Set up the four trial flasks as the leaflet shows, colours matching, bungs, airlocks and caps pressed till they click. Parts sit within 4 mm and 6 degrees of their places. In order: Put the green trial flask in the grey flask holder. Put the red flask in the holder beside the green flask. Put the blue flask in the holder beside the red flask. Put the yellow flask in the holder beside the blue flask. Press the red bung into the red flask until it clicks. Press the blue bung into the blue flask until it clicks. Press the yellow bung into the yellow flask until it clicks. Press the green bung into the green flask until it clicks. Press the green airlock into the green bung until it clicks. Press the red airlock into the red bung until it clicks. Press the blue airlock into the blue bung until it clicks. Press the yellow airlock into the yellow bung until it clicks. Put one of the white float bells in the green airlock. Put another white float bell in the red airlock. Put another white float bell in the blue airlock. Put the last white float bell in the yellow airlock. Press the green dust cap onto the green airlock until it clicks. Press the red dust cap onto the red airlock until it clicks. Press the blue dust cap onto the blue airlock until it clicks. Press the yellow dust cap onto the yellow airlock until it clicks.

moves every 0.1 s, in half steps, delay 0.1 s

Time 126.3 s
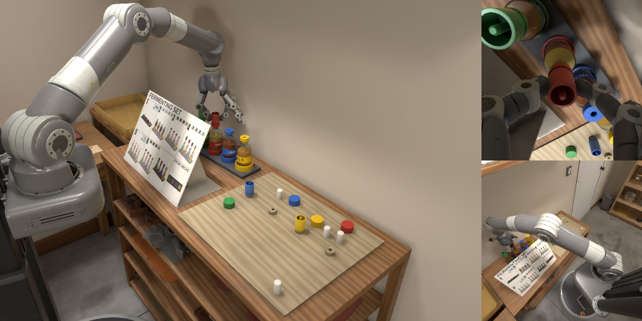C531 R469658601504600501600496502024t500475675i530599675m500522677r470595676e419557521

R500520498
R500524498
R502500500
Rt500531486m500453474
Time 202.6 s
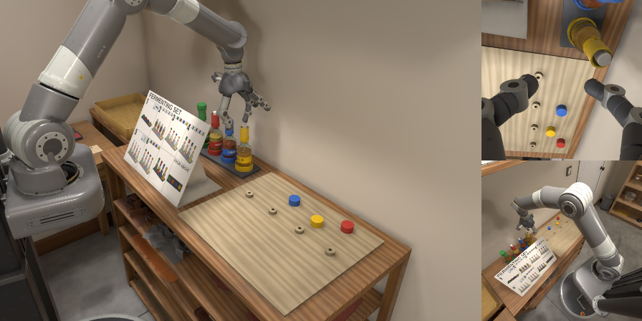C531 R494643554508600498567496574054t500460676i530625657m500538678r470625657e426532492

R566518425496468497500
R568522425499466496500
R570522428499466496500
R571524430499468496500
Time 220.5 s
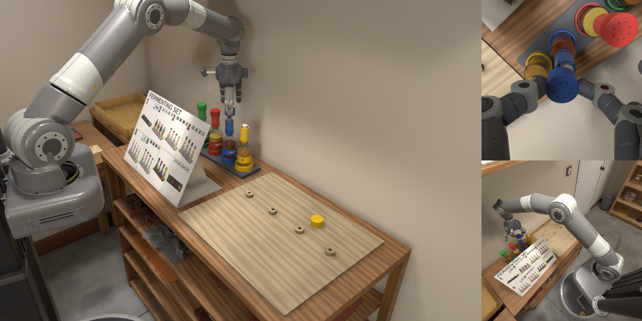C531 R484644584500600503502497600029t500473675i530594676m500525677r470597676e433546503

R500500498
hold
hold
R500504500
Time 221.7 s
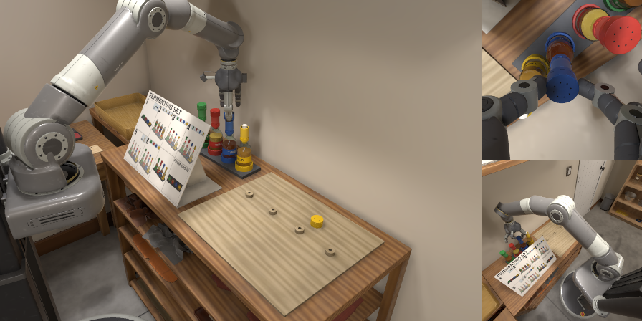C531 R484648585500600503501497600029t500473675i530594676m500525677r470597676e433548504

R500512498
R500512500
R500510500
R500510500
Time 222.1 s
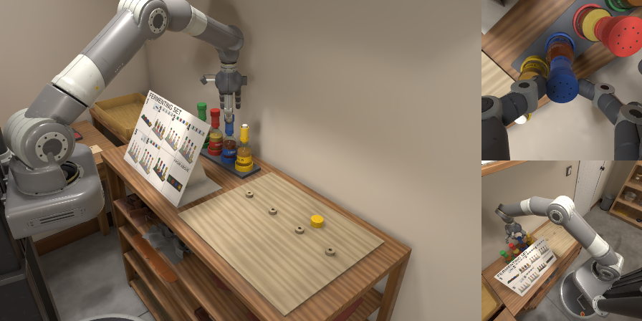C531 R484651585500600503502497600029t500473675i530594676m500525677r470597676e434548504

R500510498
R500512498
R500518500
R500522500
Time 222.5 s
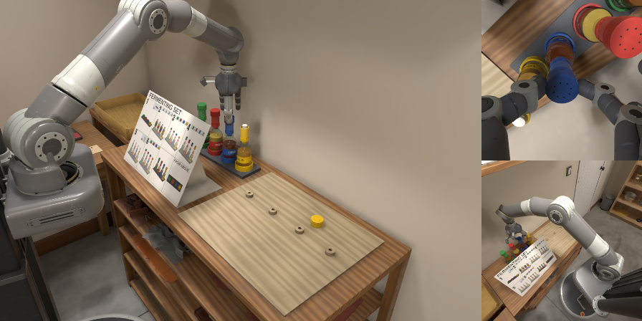C531 R484652585500600504501496600029t500473675i530594676m500525677r470597676e434549504

R502500500500500500500
R500500500
hold
R500502498
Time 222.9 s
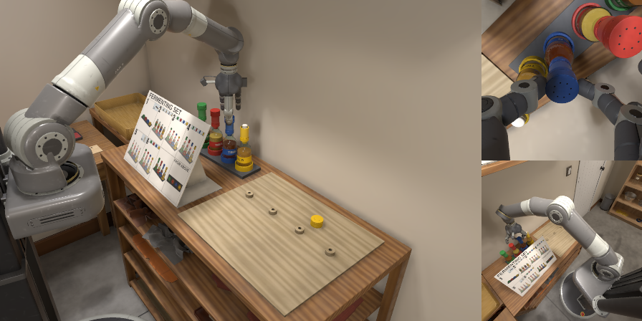C531 R484652585500600504502496600029t500473675i530594676m500525677r470597676e434548504

hold
hold
R500500498498498500500t500524490m500462482r500499500
R500498498t500510497m500483495
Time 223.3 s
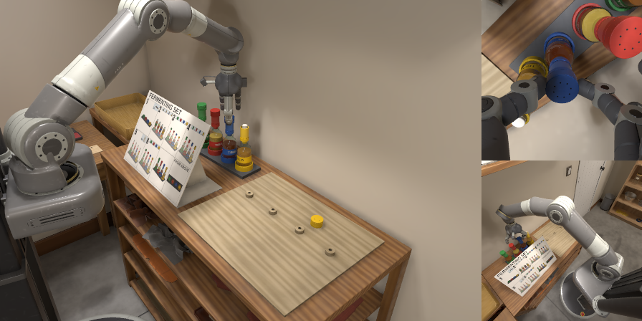C531 R484652585500600504501496600029t500473675i530594676m500525677r470597676e434548504

Rt500499500m500500501r500501500
R500498498t500498500m500501500r500501500
Rt500497500m500502500
Rt500497499m500503499
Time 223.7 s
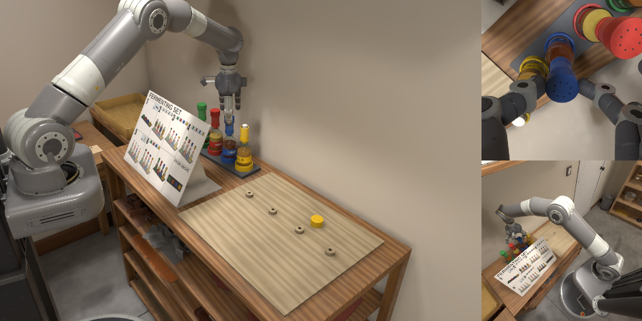C531 R484652585500600504501496600034t500471675i530594676m500528678r470598676e434548504

Rt500491500i500513494m500509499r500511494
R500496500t500496501i500518490m500505500r500515491
R500476500t500493501i500520489m500507500r500515491
R503454496i500516489r500512491
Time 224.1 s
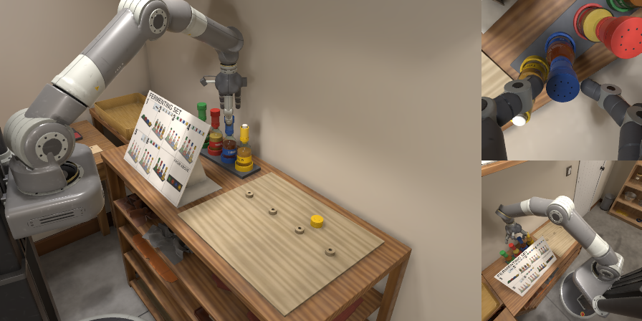C531 R484651585500600503501497600046t500465675i530604671m500534677r470606671e434548504

R518450472t500496500i500512491r500510492
R541462443r500509492
R556480426r500511491
R561494420i500505496
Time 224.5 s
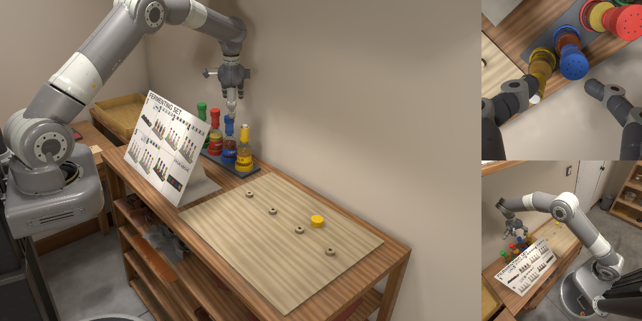C531 R488642579501600503501497600054t500461676i530619662m500538678r470616664e434543499

R561504420i500505496r500505496
R559510420r500503497
R559516420
R559522420
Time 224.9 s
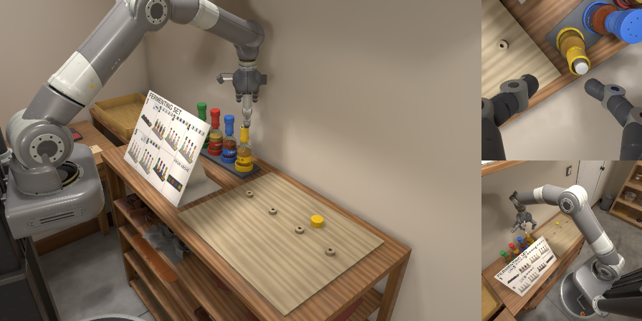C531 R502642561500600503501497600054t500460676i530623658m500538678r470623658e439540490

R558528422i500502498
R558530422
R556532422
R556534424
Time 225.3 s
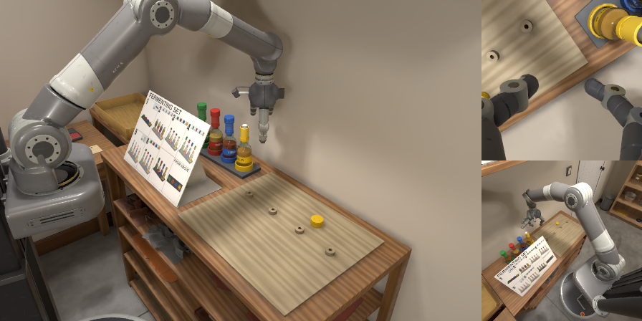C531 R515648543500600503500497600054t500460676i530623659m500538678r470625657e445541482

R556538426i500503497
R556538426
R556538426
R556540426500502500500
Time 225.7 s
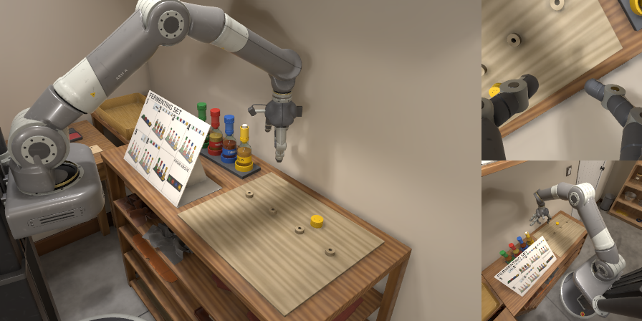C531 R528656526500600503501497600054t500460676i530623659m500538678r470625657e452545475

R556542426
R556540426
R554540423
R554540423
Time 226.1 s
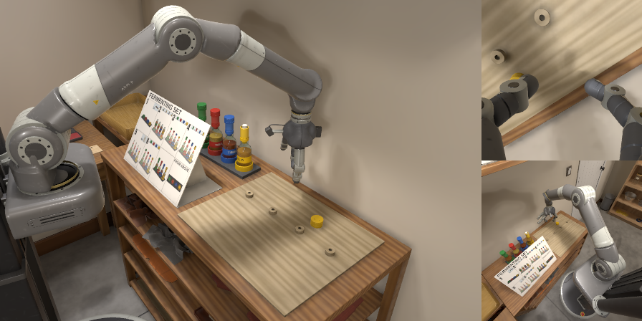C531 R540666509499600503501497600054t500460676i530622659m500538678r470625657e460553469

R554540427
R551542433
R538540447
R525536465
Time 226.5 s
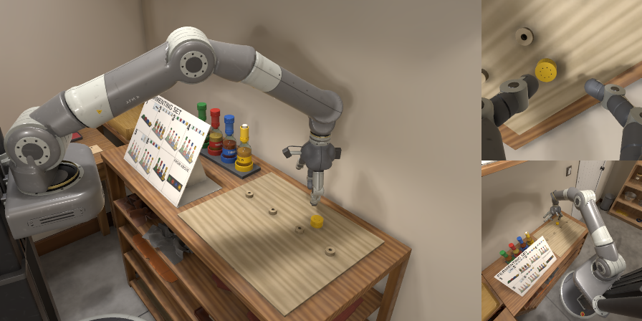C531 R552675493499600503501497600054t500460676i530622659m500538678r470625657e468563462

R513520484
R503506496
hold
hold
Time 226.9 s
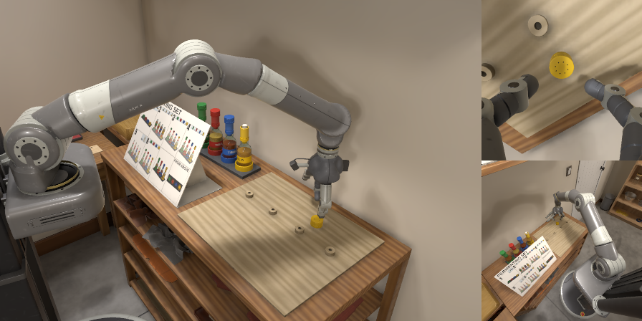C531 R556680488500600503501497600054t500460676i530622659m500538678r470625657e471568460

hold
hold
R500520502
R500544502
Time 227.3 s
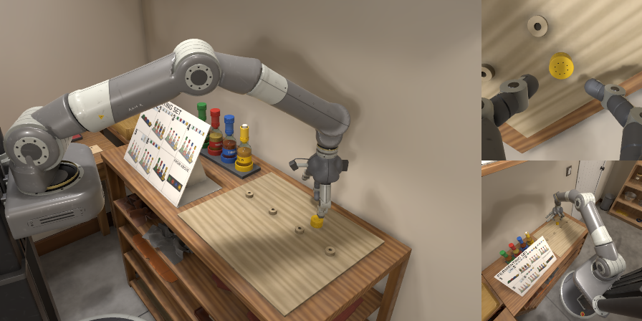C531 R556680488500600503501497600054t500460676i530622659m500538678r470625657e470568460

R500552500
R500546500
R500538500
R500528500t500504500i500502498m500497500
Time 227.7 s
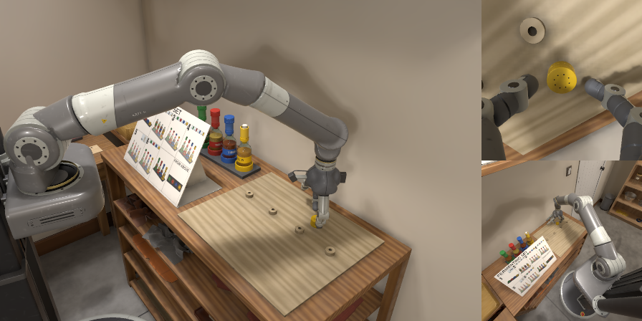C531 R555691488500600503501497600054t500460676i530622659m500538678r470625657e473574461

R500518500t500512500m500489500
R500510500
R500504500t500512500i500503497m500489500
Rt500504499i500503497m500495499r500499501
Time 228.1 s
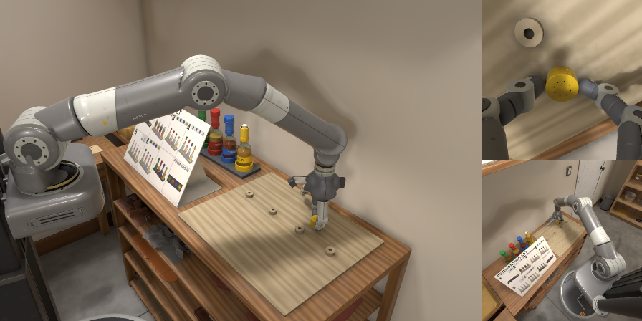C531 R556695488500600503501497600036t500469676i530621660m500529678r470625657e474577461

Rt500515495i500500499m500477492r500495505
Rt500526489i500497502m500459480r500493506
Rt500532485i500494505m500452474r500493506
Ri500495504r500492506
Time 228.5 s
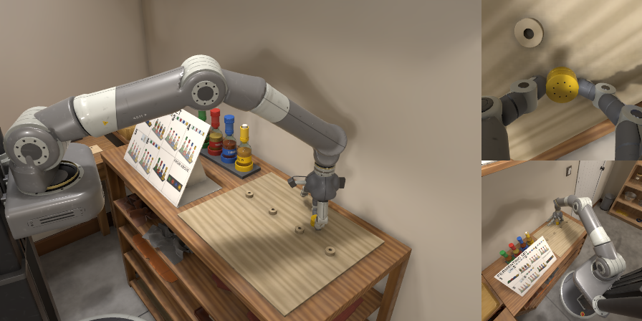C531 R556695488500600503501497600030t500472675i530615665m500526677r470620661e474577461

R500496500t500532485i500496503m500452474r500492506
R495476505t500532486i500496503r500492506
R490452515r500492505
R474436537i500497502r500492505
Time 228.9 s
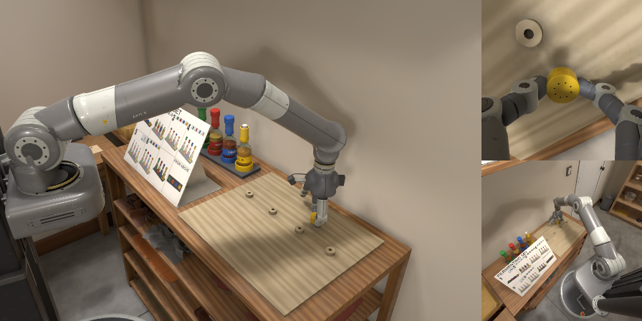C531 R555691489500600503501497600029t500473674i530610669m500526677r470611668e473575461

R459436558
R451440569500498500500r500493504
R448442573
R448442573
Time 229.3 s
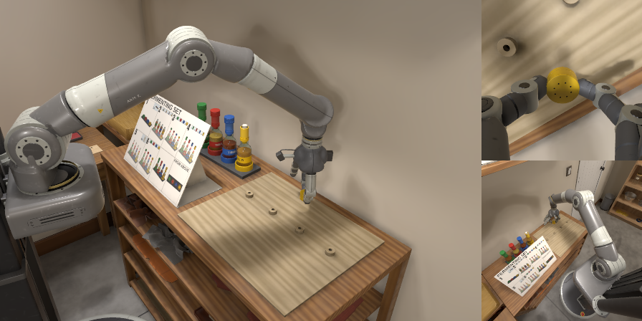C531 R546677502501600504501496600029t500473674i530608670m500526677r470602673e467562465

R448444573500498502500i500499500r500497501
R448444573
R448444573500498502500i500498501r500497501
R448444575i500495503r500496501
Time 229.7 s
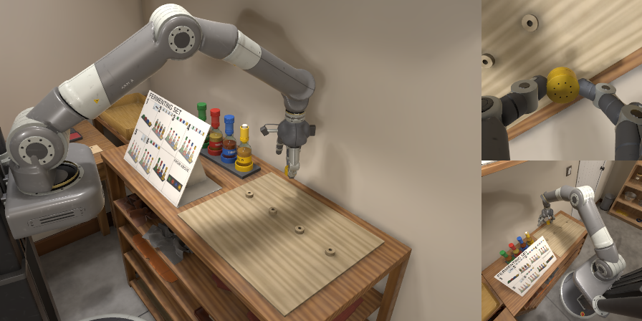C531 R534665519501600504500496600029t500473674i530606671m500526677r470598675e458551472

R448446575
R446448575500498502500
R446448575
R448450577500498500500
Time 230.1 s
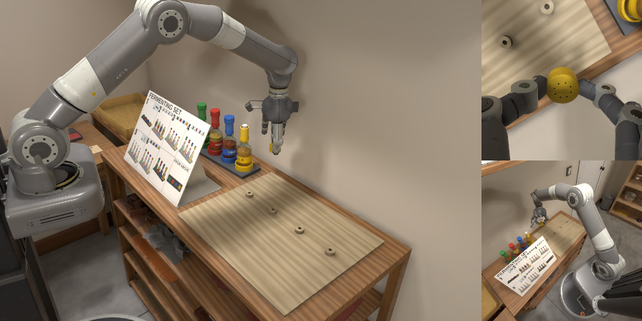C531 R522652536500600503498497600029t500473674i530602674m500526677r470594676e450545479

R446456577
R444460578500498500500
R443466580
R443480582500498502500
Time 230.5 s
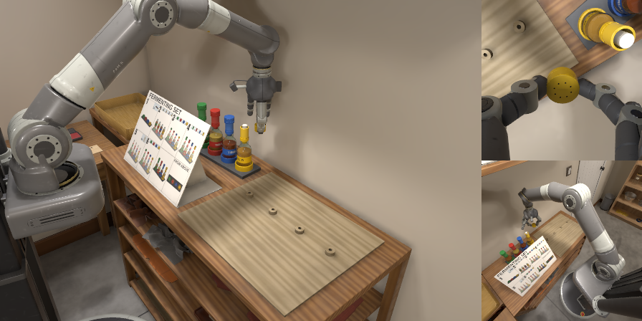C531 R510643553500600503497497600029t500473674i530602674m500526677r470594676e443541485

R446496579
R458512562
R472518540
R487512518
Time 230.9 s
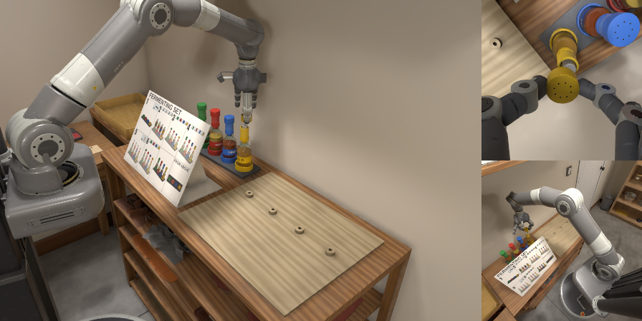C531 R499643569500600503496497600029t500473674i530602674m500526677r470594676e439543494

R495504505
hold
hold
hold
R500504498
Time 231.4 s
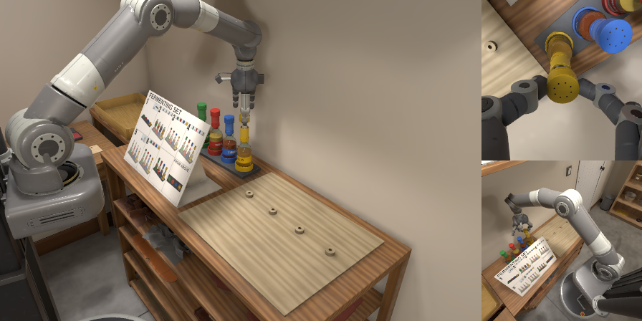C531 R498644570500600503496497600029t500473674i530602674m500526677r470594676e439544495

R502508498
R502512500
R500512500
R500510500
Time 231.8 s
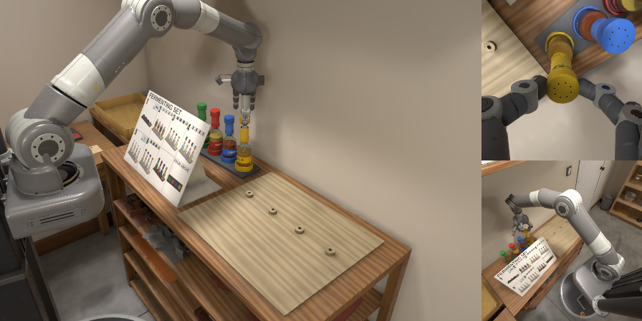C531 R498646570499600503496497600029t500473674i530602674m500526677r470594676e439545495

R500508498
R500510498
R500512500
R500512500
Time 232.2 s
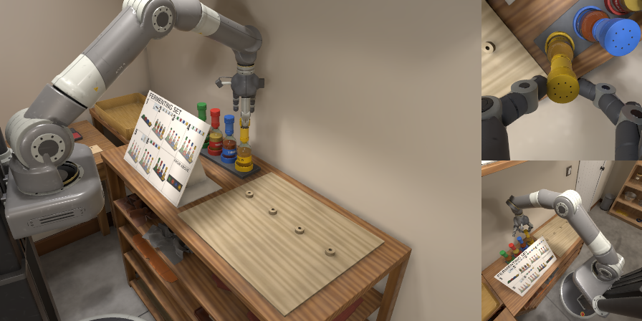C531 R498648570500600503496497600029t500473674i530602674m500526677r470594676e440546496

R500510500
R500510500
R500510500
R500512500
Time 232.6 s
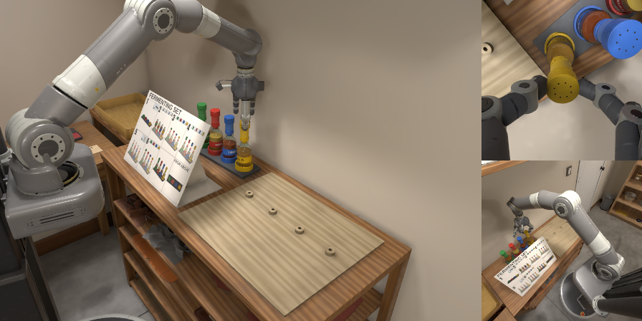C531 R498650570500600503496497600029t500473674i530602674m500526677r470594676e440547496

R500510500
R500512498
R500516498
R500520500
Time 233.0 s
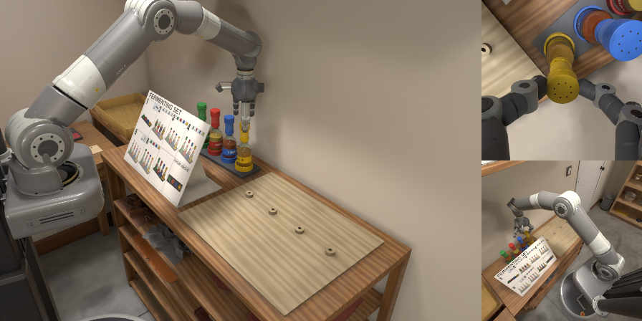C531 R498652570500600504496496600029t500474674i530602674m500526677r470594676e441547496

R500524500
R502500500500500500500
R500500500
hold
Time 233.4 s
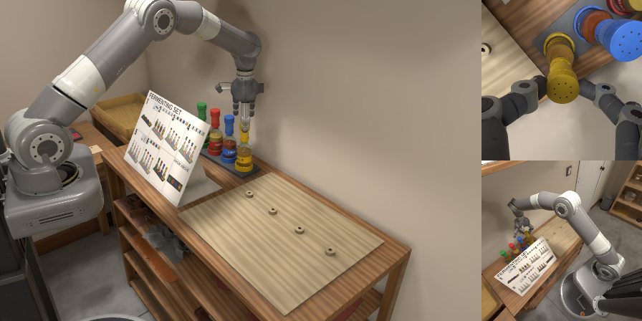C531 R498652570500600504496496600029t500473674i530602674m500526677r470594676e440547496

hold
hold
hold
R500500498498498500500t500520493m500469488
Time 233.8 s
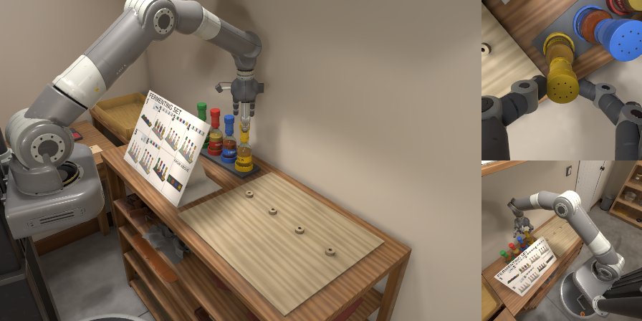C531 R498652570500600504496496600029t500473674i530602674m500526677r470594676e440547496

Rt500503499m500494499
R500500500500498500500t500499500m500501500
Rt500498500m500502500
Rt500497500m500503500
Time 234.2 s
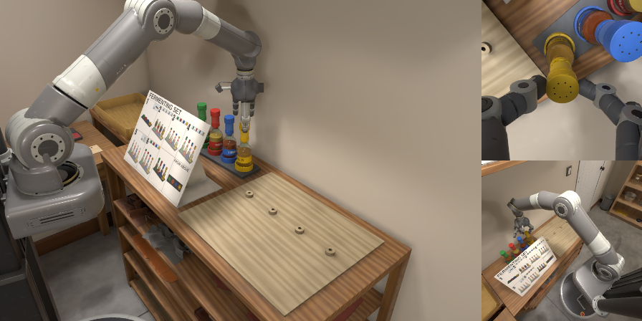C531 R498652570500600504495496600032t500472675i530602674m500527677r470594676e440547496

Rt500494500i500504498m500505500r500506498
R500498500i500511493m500503500r500514493
R500478500t500488501i500512492m500510501r500517491
R500454500t500489501i500510493m500510501r500516490
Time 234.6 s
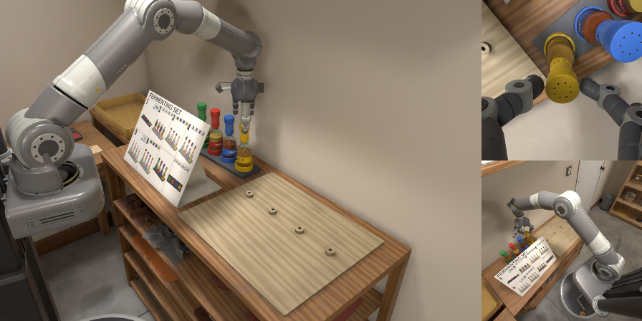C531 R498651570500600503495497600043t500466675i530608670m500532677r470603672e440547496

R495430495i500511492r500515489
R486414488i500510491r500512491
R470416473i500508493r500509493
R453430463r500505496
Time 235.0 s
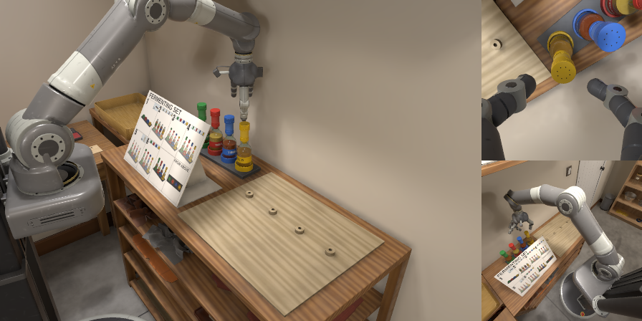C531 R496635568500600504495496600061t500457676i530620661m500541678r470621660e437540493

R453458463i500503498
R464484470
R480500483
hold
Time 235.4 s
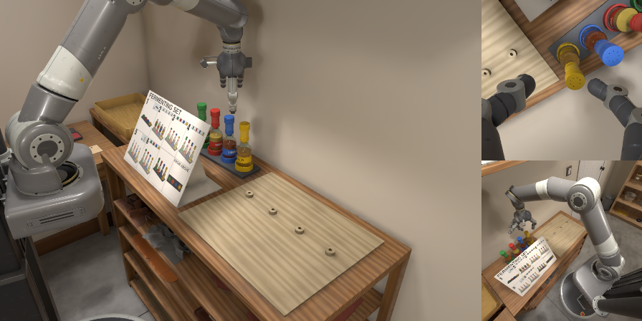C531 R487627561501600504495496600062t500456676i530625657m500542678r470624657e428529485

hold
hold
hold
hold
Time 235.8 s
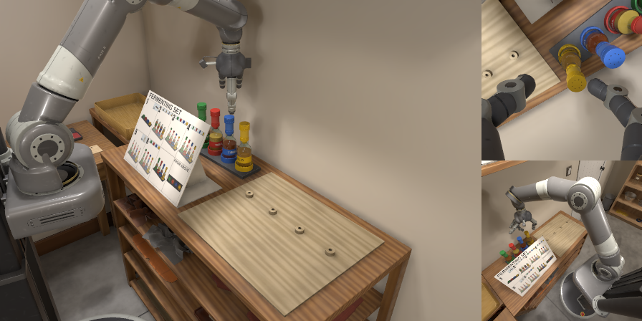C531 R487628561500600504495496600062t500456676i530625657m500542678r470624657e428529484

hold
hold
hold
hold
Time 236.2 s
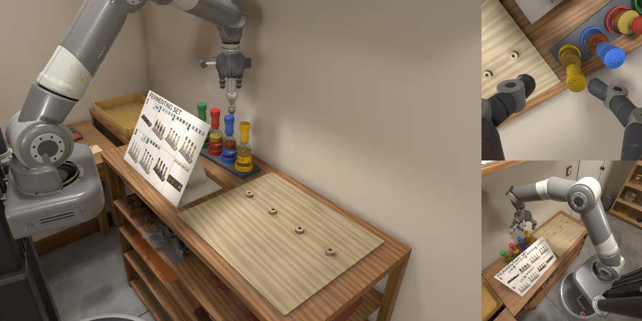C531 R487628561500600504495496600062t500456676i530625657m500542678r470624657e428529484

hold
hold
hold
hold
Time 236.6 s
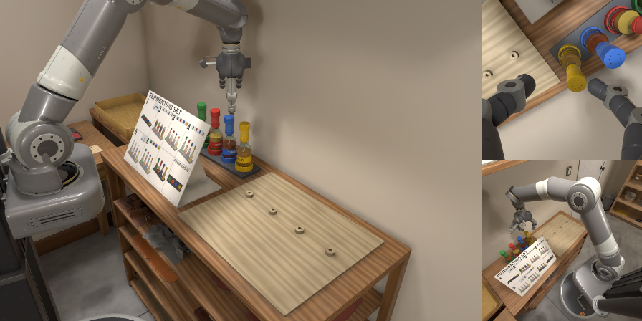C531 R487628561500600504495496600062t500456676i530625657m500542678r470624657e428529484

done
